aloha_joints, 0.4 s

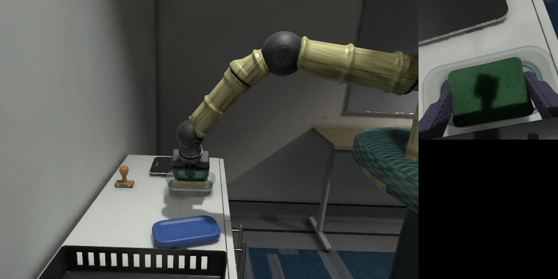R joints -79 75 -7 67 133 -40 116, 338 590 62, 58 1 -81, 0 -100 -1, 85. Torso joints 792. Camera -590 546 479, 95 -1 -30, 0 -100 4
[-1.386, 1.315, -0.123, 1.165, 2.321, -0.691, 2.026, 0.77, 0.792]

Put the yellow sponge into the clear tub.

[-1.386, 1.328, -0.123, 1.155, 2.320, -0.690, 2.033, 0.76, 0.792]
